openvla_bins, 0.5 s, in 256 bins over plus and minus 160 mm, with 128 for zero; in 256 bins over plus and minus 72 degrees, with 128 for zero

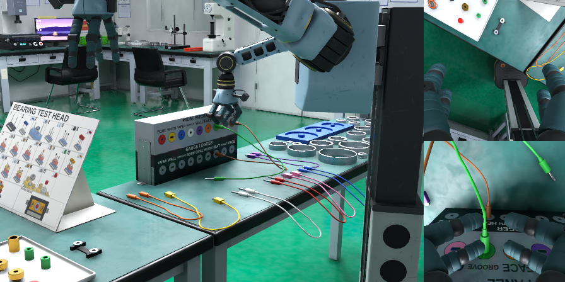R 45 -49 1826, -2 97 25, -61 18 -77, 20, tips 19 -18 109, 19 18 109, -19 18 109, -19 -19 110. L -237 -168 1086, 0 97 24, 20 -23 95, 112, tips 19 66 131, 19 -66 131, -19 -66 131, -19 66 131. Base. Camera 538, 0 -97 -24

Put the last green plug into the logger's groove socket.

128 159 60 127 95 119 49 128 128 128 128 128 128 128 128 128 128 129 128 128 128 128 128 128 128 255 128 128 128 128 128 128 128 128 128 128 128 128 128 128 128
